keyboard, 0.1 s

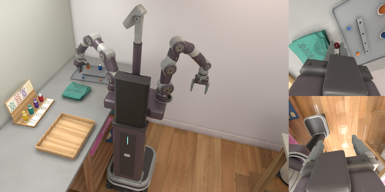R 474 1036 1381, 0 100 0, 97 0 -24, 94. L -492 1174 1762, -14 98 15, 70 -1 71, 19. Base. Camera 1316, 4 63 78, 100 -7 0

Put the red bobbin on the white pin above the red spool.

L> a16 s18 q3 x6
